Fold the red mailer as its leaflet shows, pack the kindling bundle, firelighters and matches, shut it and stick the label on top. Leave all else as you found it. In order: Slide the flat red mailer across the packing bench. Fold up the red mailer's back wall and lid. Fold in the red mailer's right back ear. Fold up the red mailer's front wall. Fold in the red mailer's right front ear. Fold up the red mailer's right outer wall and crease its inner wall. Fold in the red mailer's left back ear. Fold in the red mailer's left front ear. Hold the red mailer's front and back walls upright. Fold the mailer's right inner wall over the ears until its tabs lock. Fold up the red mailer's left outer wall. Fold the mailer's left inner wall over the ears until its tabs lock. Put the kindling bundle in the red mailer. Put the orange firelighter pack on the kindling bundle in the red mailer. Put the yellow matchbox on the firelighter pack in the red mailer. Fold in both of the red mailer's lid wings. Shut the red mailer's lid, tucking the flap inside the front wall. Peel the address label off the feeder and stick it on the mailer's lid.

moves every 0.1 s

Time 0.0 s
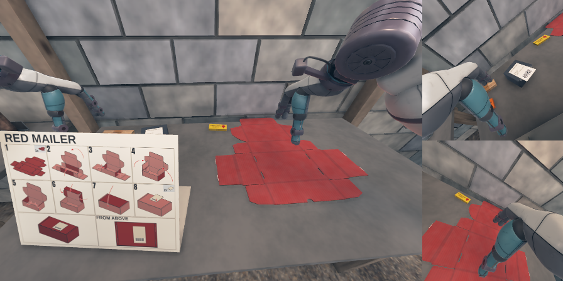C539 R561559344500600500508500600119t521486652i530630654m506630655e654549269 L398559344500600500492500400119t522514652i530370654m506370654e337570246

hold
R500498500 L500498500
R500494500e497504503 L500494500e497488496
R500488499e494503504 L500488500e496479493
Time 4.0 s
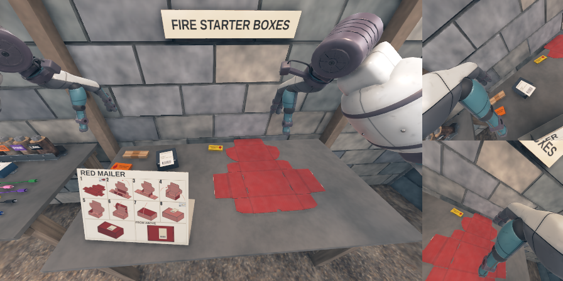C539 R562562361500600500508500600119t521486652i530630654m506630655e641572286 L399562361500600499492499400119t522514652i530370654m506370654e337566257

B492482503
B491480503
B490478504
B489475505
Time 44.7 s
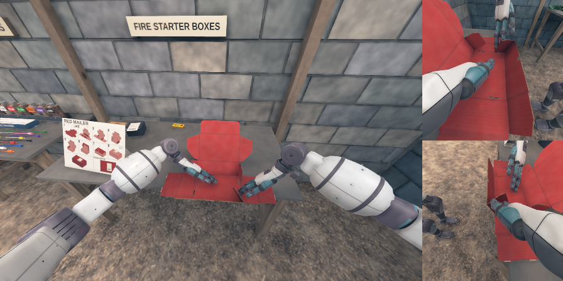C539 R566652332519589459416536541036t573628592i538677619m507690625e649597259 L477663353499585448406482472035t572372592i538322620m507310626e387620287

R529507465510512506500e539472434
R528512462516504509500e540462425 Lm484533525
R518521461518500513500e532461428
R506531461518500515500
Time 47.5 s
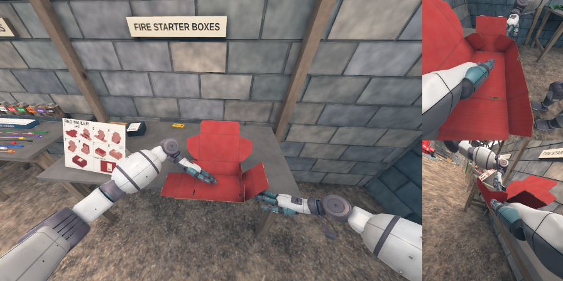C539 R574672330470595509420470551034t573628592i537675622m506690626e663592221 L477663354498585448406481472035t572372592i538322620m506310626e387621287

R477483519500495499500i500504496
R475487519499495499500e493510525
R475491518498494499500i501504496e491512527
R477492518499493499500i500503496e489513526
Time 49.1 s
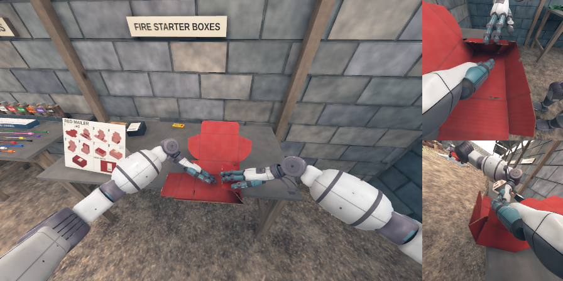C539 R543655347478598498407480530038t573628592i538679617m508694620e648603255 L477663354499586448406482472035t572372592i538322620m506310626e387621287

R513522501498500493500i500499502m498497503
R511522501497500493500i500498503m498498502
R508517501m497496505
Ri499494508 Lm484533525
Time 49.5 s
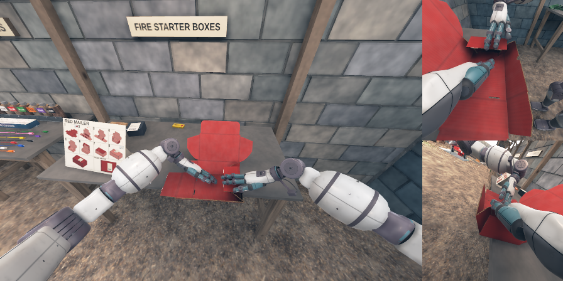C539 R546660347483599497406485529042t573628592i538683612m508698614e648603256 L477663354498585448406482472035t572372592i538322620m506310625e388621287

Ri499492510m497492510
Ri499491511m496491512
Ri499490512m496490513
Ri499489512m496489514
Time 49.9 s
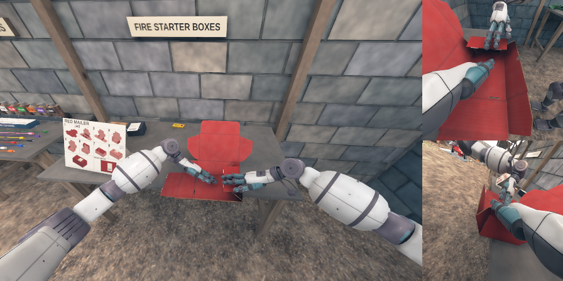C539 R546660347483598497406484529041t573628592i538682614m508697615e648603256 L477663354498585448406481472035t572372592i538322620m506310625e388621287

R505506501i499489513m496489514
R507498500498502497500m495488515 Lm484534526
R508489499498503497500i499489512m495488515
R507483499497503497500i499490510m496489513
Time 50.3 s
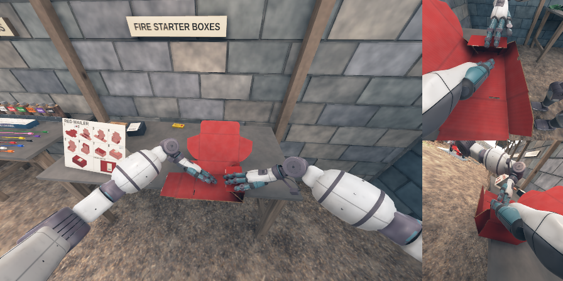C539 R547656346483599497406485531033t573628592i536673624m505689626e649602255 L477663354499586448406482472035t572372592i538322620m506310626e387621287

R505480500m497489512
R504478500498503497500i501496504e508485503
R505478499498503497500i501503498m500494506
R506478498497503497500i501507493m501495505
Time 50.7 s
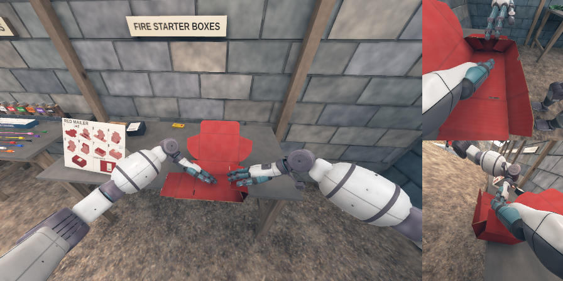C539 R549646345487599495407489535028t573628592i537671627m503681635e652596255 L477663353499586448406482472035t572372592i538322620m506310626e387620287

R506479498497503497500i501508492m501498502
R503478498496504495500m501500500
R500478499493506491500t500501500m501505495 L496517495
R493477500490507485500m502508492 L498509496
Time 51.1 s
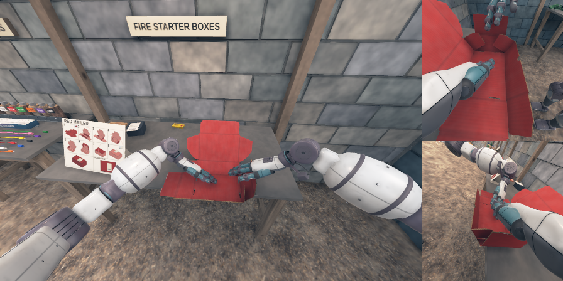C539 R551637344494599490409498541031t573628592i538677620m505681635e653591257 L477662353498585448406481472035t572372592i538322620m506311626e387620287

R485481502488508481500m502509491 L501501497
R475495505488509480500m501506493 L502494499
R468513507489508483500 L501490499493500513500m489530521
R465529507491506487500e464512540 L494484499496499511500m490526517
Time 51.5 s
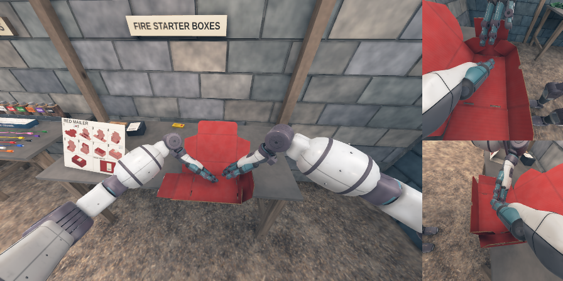C539 R541636343519594472420532550035t573628592i538677620m506689626e642590275 L478656353493583445407475473026t572372592i538322620m496329643e389618290

R466537507494505492500e466515530 L484479500499499508500m493520512
R471539505496503495500 L465481503505499503500m497511505
R478538503498502496500 L450487505510499499500m509482489
R488533501 L441494509512501498500m511474483
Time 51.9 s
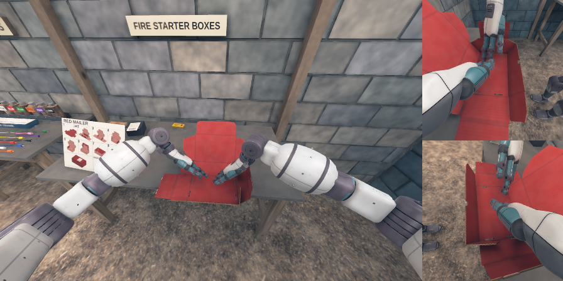C539 R531652345526590465425541552035t573628592i538677620m506690626e629597285 L462649355493589455408477469023t573372592i538322620m495335646e378613286

R496529499 L440499514512504499500m511476484
R503524498 L442504519510507500500m509487489
R506520497 L444507522509508500500m506490490
R508521496499500500500 L444509525509508500500m503492492
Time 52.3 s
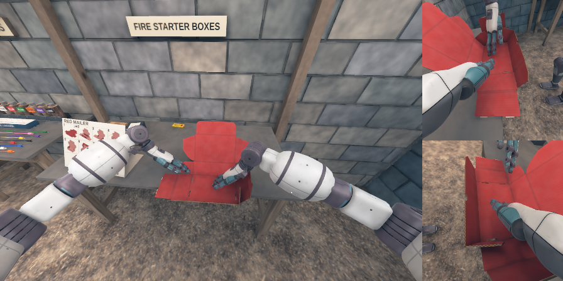C539 R531659345523592468424538553036t573628592i538677620m509693622e629601283 L437651364490595470405483475033t572372592i538322620m506314630e367607279

R507523496 L445511528509508501500e488487499
R504519496m496497504 L458512537507508501500
Rm494494509 L473513548506508502500
R501513500m494492511 L493514557504506502500m500499499
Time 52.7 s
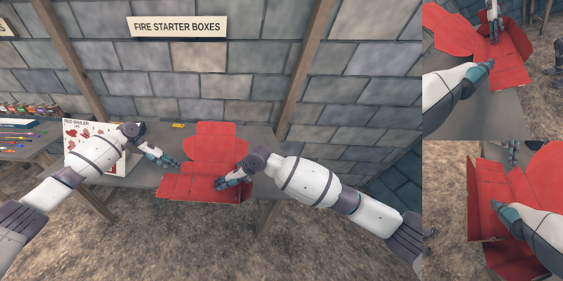C539 R533661345519594471423533555038t573628592i538677620m510695619e633602279 L421655381487597481402484485035t572372592i538322620m506310626e368603284

Rm494491512 L507514559502504502500
Rm493493509 L519514554502504502500m500501500
Rm492492510 L526512546502503502500m500501501
Rm492491510 L536512527501502502500
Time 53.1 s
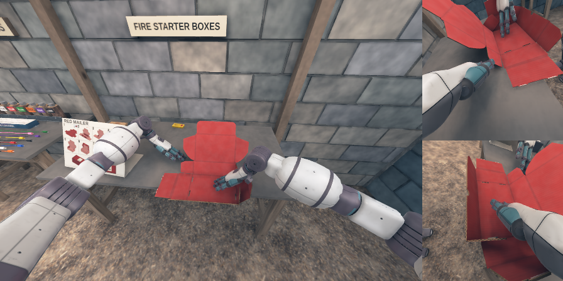C539 R532661345519594472422532554038t573628592i538677620m509695619e633602278 L428660401485597483402483489035t572372592i538323620m506310626e386602302

Rm491491511 L543511509
Rm491490512 L543511499
Rm491488513 L537508498
Rm491488513 L523506499
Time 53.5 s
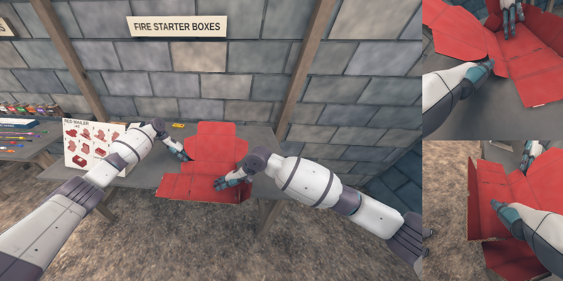C539 R532661345519594472422531554037t573628592i538677620m507694620e633602279 L445663401484597484402482490035t573372592i538323620m506310626e394605306

Rm492487513 Le500500499
Rm492485515 Lt499499500i500499498
Rm492485515
Rm492486514 L501502501500500500500
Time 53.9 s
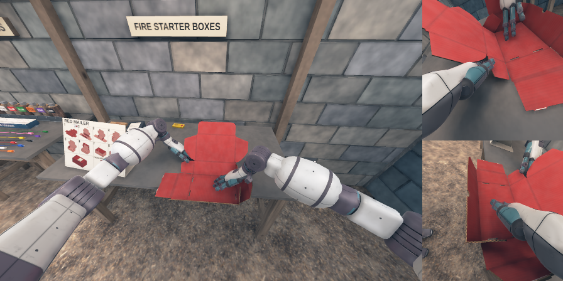C539 R532661345519594472422531554036t573628592i538677620m506693621e633602279 L445664401484597484402482489035t573372591i538322619m506310626e395605306

Rm492486515 L501501502i500501500
Rm492485515 L499501501t500500501i500501501
Rm493486515 L490501493
Rm493484517 L481501483t498500501
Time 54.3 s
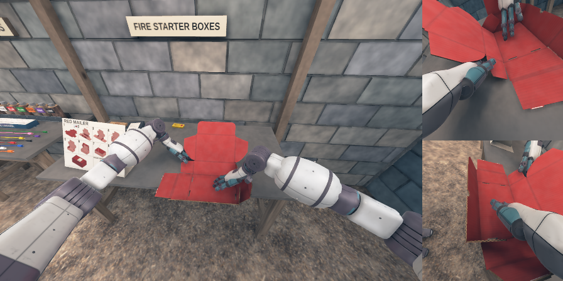C539 R532661345518594472421531553037t573628592i538677620m506693621e632602278 L442664398484597484402482489036t576373592i538323619m506310626e392606304

L475502479500501500500t494498500
Rm492483518 L474502479t494498500
Rm493482519 L474502479t499499500
Rm493481519 L477501478499499500500t499499500
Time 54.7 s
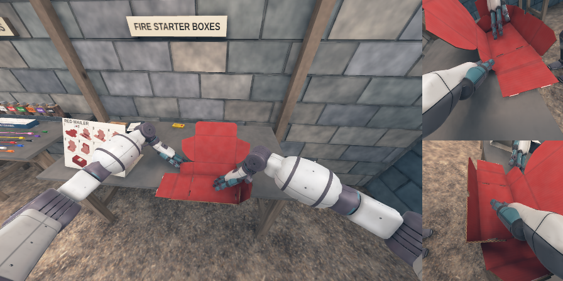C539 R532661345518594473421531554036t573628592i538677620m506692622e633602279 L432664389484598485402482490035t572372592i537323619m506310626e381607295

Rm493479520 L485500475499498500500t501500500
Rm493479521 L493498472500498500500t500500499
Rm493479521 L503496471500497500500t502501500
Rm493479520 L511492473499497500500t501500500
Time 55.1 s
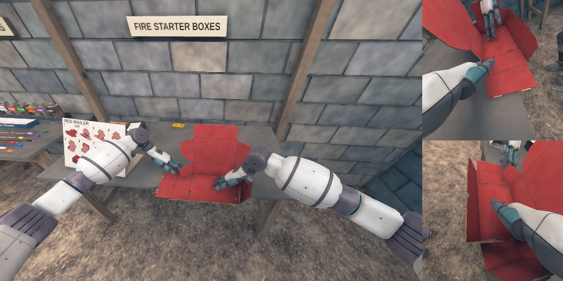C539 R532661346518595473421530554036t573628592i538677620m506691625e633602279 L430662376484598485403482486035t573372592i537323620m506310626e372608284

Rm493481518 L519491477499497499500t499500500e488499487
Rm494482518 L524491481499496499500t499499500
Rm494481518 L527493483499495499500t497499500i502499499
L528495484499494499500t493497500
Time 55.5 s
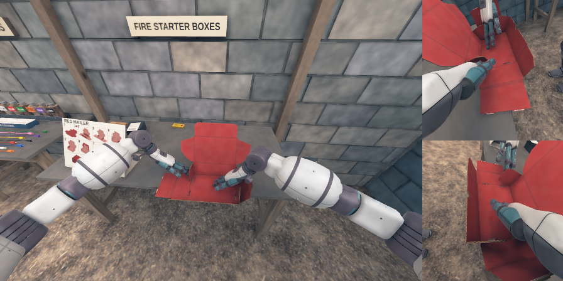C539 R532661345518595473421530554036t573628592i538677620m506691624e633602278 L440658367485597483404482479035t574373592i538323620m504311627e368608279

L530499487499493500500t496498500m500499498
Rm494481517 L532502490500492500500t498499500i500499500m502499498
Rm494481517 L532506496500492499500t501500500m502498498
Rm494480518 L529508502500493499500i499500500m501497497
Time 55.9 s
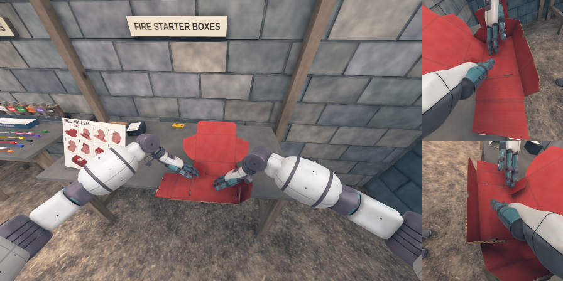C539 R532661346518595473421530554036t573628592i538677620m506691624e633602279 L453659364488598481407482467034t573372592i538322619m507311627e370612277

Rm494478520 L518507503499496500500t501501500m501498497
Lm500497496
Rm494477520 Lt499500500i500501500m500499498
Rm494477520 Lt499500500i500501500
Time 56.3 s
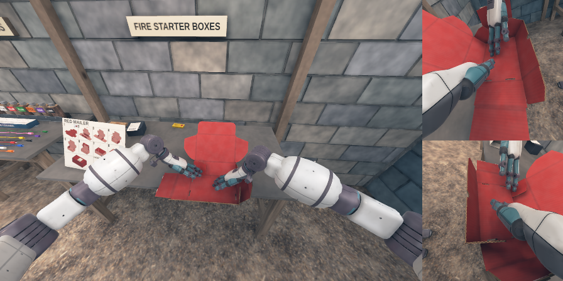C539 R532661346518595473421530554035t573628592i538677620m506690624e633602279 L456660364488597481408482465033t573372592i537327625m508309624e372614279

Rm495477520 L500501502i501496495m499500500
Rm495477521
Rm495476521 Lt501500500i501494493
Li500501500m498501501
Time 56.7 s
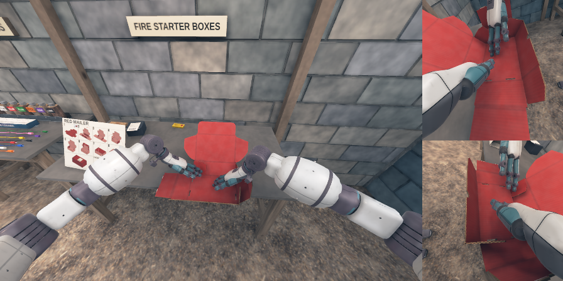C539 R532661346518595473421530554035t573628592i538677620m506690625e633602279 L456660364488597481408482466034t572372592i538325623m507309624e372614278

L501502502i500501500
L501503503m498501501
Rm495476522 Li500494493m498501501
hold
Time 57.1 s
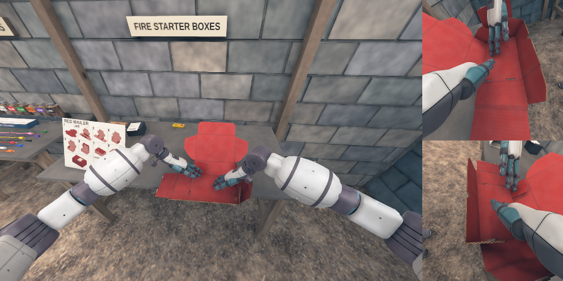C539 R532661346518595473421530554035t573628592i538677620m506690625e633602279 L456660364489597481408482466033t573372592i537327625m506310625e373614279

Lm498501502
Lm499501502
L492499501500502500500i500501500
L478495501500505500500m499501501
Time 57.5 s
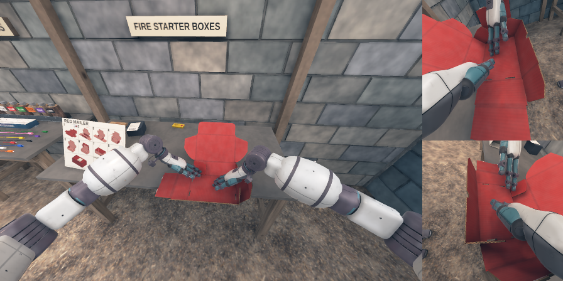C539 R531661346518595473421530554035t573628592i538677620m507690625e633602278 L454659364488598481407483468033t573372592i537327625m506311626e372613278

Rm494475522 L467494504500508500500m499500500
L464498511500510501500i501494493
L465501509499508501500m500500499
L464502497498502501500m501500500
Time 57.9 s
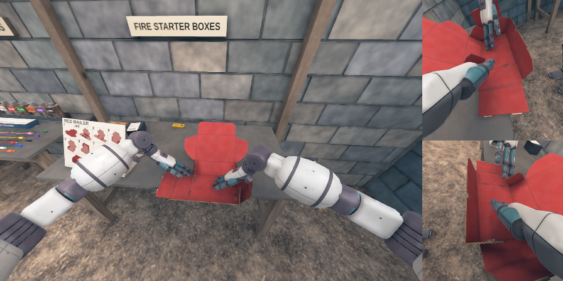C539 R532661346518595473421530554035t573628592i538677620m506690626e633602278 L441658366486598483404483479033t573372592i537326624m505311626e368609277

L463500480497495501500i500501500
L463498464496490501500i500501500
L463496456496488501500
L465496453496487501500i501494493
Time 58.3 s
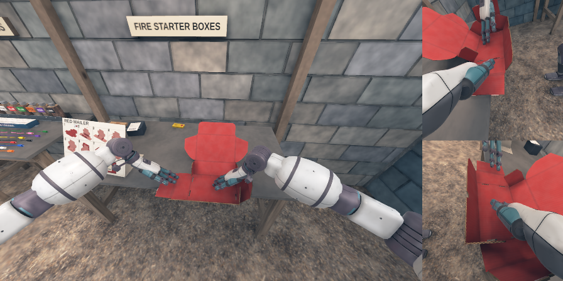C539 R532661346518595473421530554035t573628592i538677620m506690626e633602278 L423657350488596476408480466032t573372592i537329627m506311626e354602262

R506515500 L472496451496488502500e461460455
R506515507 L483497448495489502500
R507515513 L493498447495490503500i500501500
R507515516 L500499446495491503500i500501500
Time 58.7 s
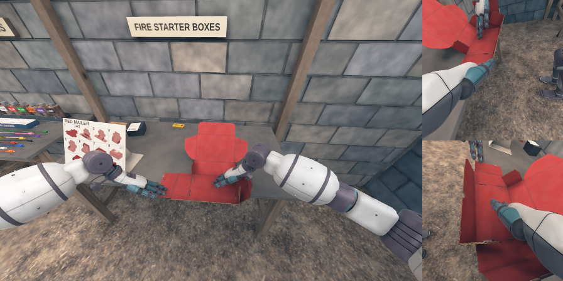C539 R532661350517595473420529553032t573628592i538677620m515684631e631603281 L417655327488594469416474453033t573372592i537327625m506311626e339584245

R507516510m489479517 L504499447495492502500
R506517499m485482514 L505499447495492502500i501494493
R505517493m483484513 L512501455495493502500
Rm482485512 L525503468495494502500
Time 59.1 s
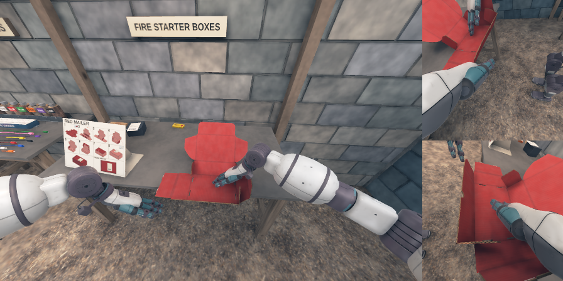C539 R532661350517595473420529553032t573628592i538677620m515684631e631603281 L421655305488592462422468446034t573372592i537326623m506311626e331562236

Rm482484513 L536505484495495501500i500501500
Rm482485512 L541506498496496500500i500501500
Rm481486511 L541507506496497500500
Rm480487511 L538507508497497501500i500494493
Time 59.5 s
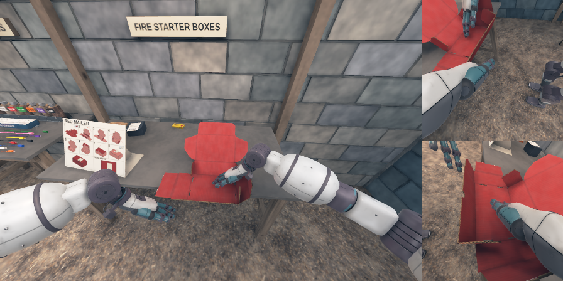C539 R532661349517595473420529552033t573628592i538677620m513685630e631603280 L438657303490589456426464443032t573372592i537329627m506311626e337582239

Rm479486511 L528505507498498501500
Rm479486511 L514503505
Rm478487510
Rm477487510 Li500501500
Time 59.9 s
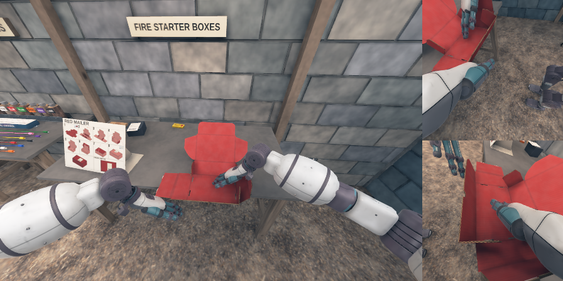C539 R532661349517595473419529551033t573628592i538677620m511686629e631603280 L443657304490589455427463443034t573372592i537325623m506311626e342592243

Rm476487510
Rm477487510 L500501502
Rm479487510 Li501494493
Rm482488510
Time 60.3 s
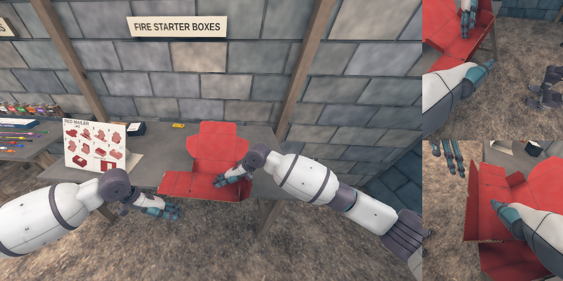C539 R532661349518595474420529552034t573628592i538677620m502688627e631603280 L443657304490589456427463443032t573372592i537329627m506311626e341592242

Rm484488510
Rm485489510 L493502509i500501500
L484502518500501500500i500501500
Rm486488510 L479501525
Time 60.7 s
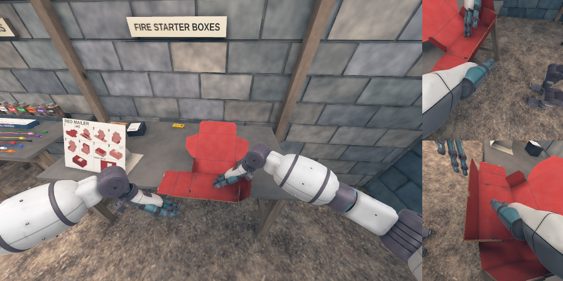C539 R532661349518595474420530552035t573628592i538677620m502690626e631603281 L440657307490589456426463443032t573372592i537329627m506311626e341591243

Rm487488510 L480501527i501494493
Rm488488510 L485501530499502500500
Rm488489510 L491501531499504500500
Rm489489510 L498499532500506500500i500501500m500500499
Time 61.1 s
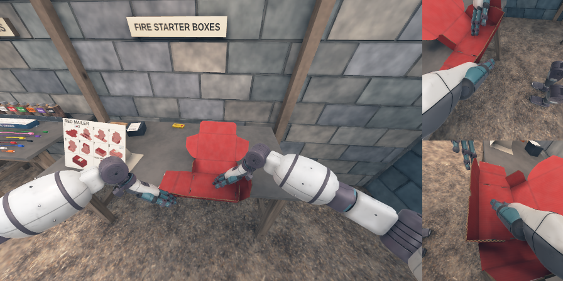C539 R532661349518595474420530552035t573628592i538677620m502689626e631603281 L433657318489589456424463446034t573372592i537325623m506311626e343593246

Rm490490510 L504496532500508500500i500501500
L509492530500510501500
Rm491489511 L514491528500511501500i501494493
Rm491488511 L518492527500512500500m500499500
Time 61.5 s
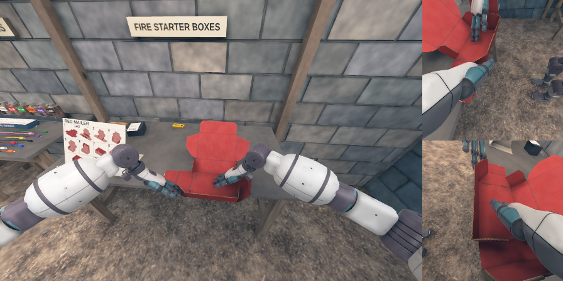C539 R532661349518595473420530553035t573628592i538677620m503690625e631603280 L436653331482589458417463458032t573372592i537327625m506312627e351600258

Rm492489510 L521494526500514500500
L525496523500516500500m501498498
Rm492489510 L529500519500519500500i500497495
Rm494489511 L531506512500521500500i502494492
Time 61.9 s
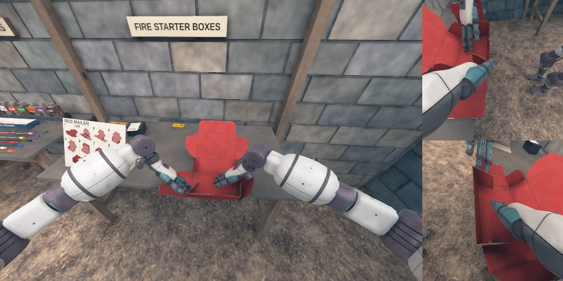C539 R533661350518595473421530554035t573628592i538677620m501690624e631602280 L446652340472589464409464480032t573372592i535328626m506310626e362607272

Rm495488512 L531511505500522500500i503493490
Rm496488512 L521510501500516501500i503494491
Rm497487513 L509506500i503495492
Rm497487514 Li503495492
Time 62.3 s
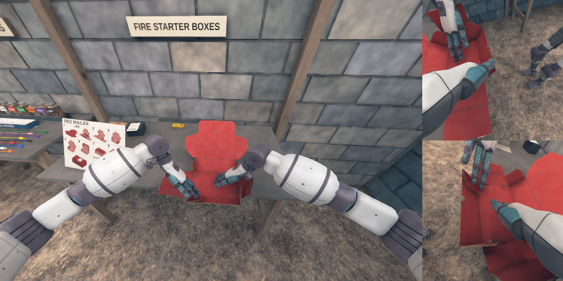C539 R532661350518595473422530554036t573628592i538677620m502691623e631603280 L453654340466589470407463496034t573372592i537324622m506310625e370611280

Rm498487514 Li503496492
Rm499487514
Rm499486514 Li502500497
Rm499486515 Li501497494
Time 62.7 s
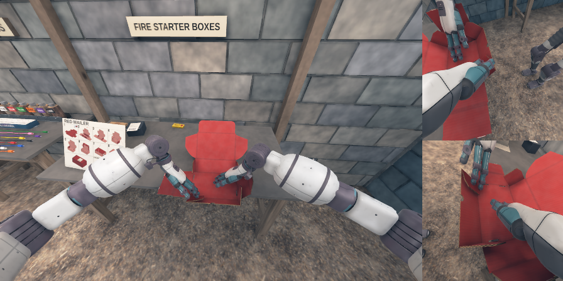C539 R532661350518595473422530555036t573628592i538677620m504691624e631602280 L453654340466589470407463496036t573372592i539321615m506310625e370611279

Rm499485515 L498501502499499500500i501497494
Rm499485515 L488496502500491500500i500501500
R502514497m499485515 L476492501500482500500i500502503
Rm499485515 L469493494500478500500i499503505
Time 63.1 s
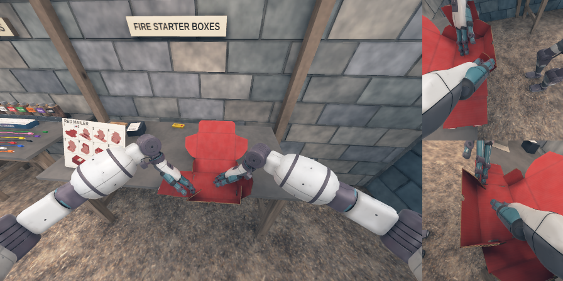C539 R532661350518595473422530555035t573628592i538677620m506690625e631602280 L446652339472589464409463480036t573372592i539321614m506310625e365609275

L467499486500479499500i499502505
Rm499485515 L466499487502485498500i499502505
L464496493504492497500i499501503
Rm499484516 L462494498505497497500i499501502
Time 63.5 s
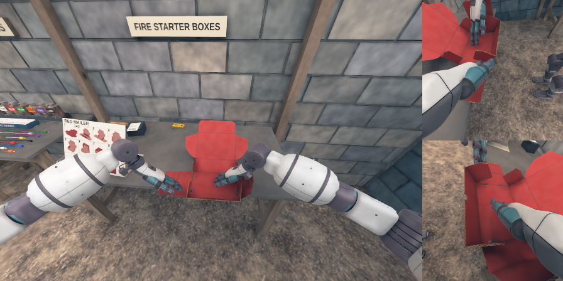C539 R532661350518595473423530555035t573628592i538677620m506690625e631603280 L432650334482591463414467461035t573372592i538323619m506310625e352600260

L461493500506500497500
Rm499484516 L464493502506501497500
L470493502505501497500
L482497502503501498500e488480489
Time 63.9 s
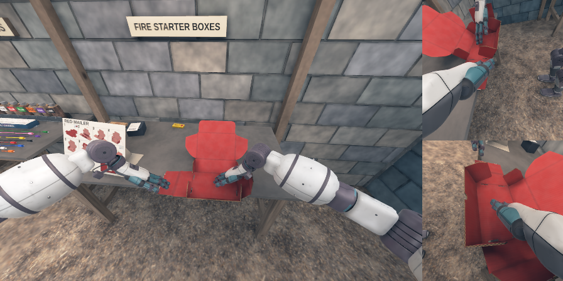C539 R533661350518595473423530556035t573628592i538677620m506690625e631603280 L418647334486595472412475460035t573372592i537323619m506310625e342589249

Rm499483516 L493500502e495490497
Rm500483517
hold
Lt503503501i499505507
